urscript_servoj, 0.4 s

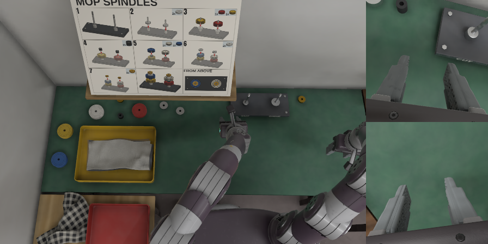R joints 42 19 4 117 0 40 -26, 318 -419 131, -1 0 -100, 26 96 0, 49. L joints -40 7 60 74 -73 22 -78, 484 -60 75, 60 -3 -80, -5 -100 0, 50. Torso joints 634. Base. Camera 79 144 1287, 32 -2 -95, -8 -100 -1
servoj([0.7267, 0.3339, 0.0638, 2.0445, -0.0029, 0.7056, -0.4574]) # right
rq_move(121) # right
servoj([-0.6955, 0.1276, 1.0453, 1.2985, -1.2664, 0.3892, -1.3527]) # left
rq_move(120) # left
set_torso([0.634])
set_base([0.000, 0.000, 0.0000])

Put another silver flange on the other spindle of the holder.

servoj([0.7268, 0.3342, 0.0639, 2.0443, -0.0038, 0.7046, -0.4569]) # right
servoj([-0.5170, -0.0102, 1.1657, 1.3550, -1.3722, 0.3634, -1.2679]) # left
set_base([0.000, 0.000, -0.0001])
